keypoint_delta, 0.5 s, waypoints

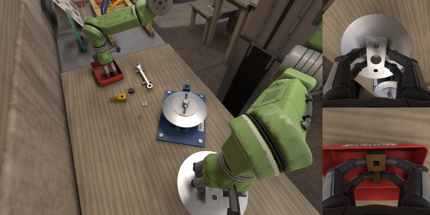R -285 609 694, 3 100 2, 50 1 -87, 31, tips 19 -23 130, 18 24 130, -18 14 131, -18 -13 131. L 131 442 90, 0 100 1, -99 0 17, 35, tips 19 25 146, 18 -26 146, -18 -26 146, -18 25 146. Base. Camera 1416, 0 80 60, 100 0 0

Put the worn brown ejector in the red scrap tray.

R501501499491500513506501488t500491500i500509502m500512499r500487500 L500497500514500497485500502t500464482i501553464m501552465r501449467 B500500500
